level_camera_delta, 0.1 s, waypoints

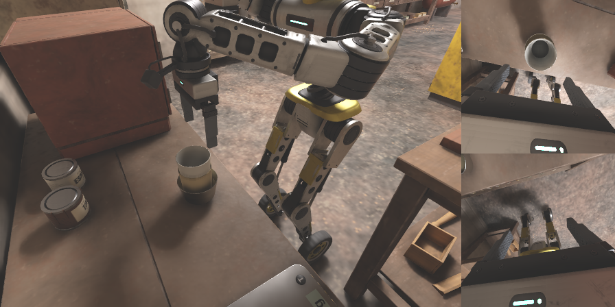R -30 198 790, 0 100 0, -49 0 87, 110. L -77 292 463, -1 100 0, -50 0 87, 110. Camera 484, -2 62 79, 100 3 0

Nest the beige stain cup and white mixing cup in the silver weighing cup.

R500500500 L530470515500501500501
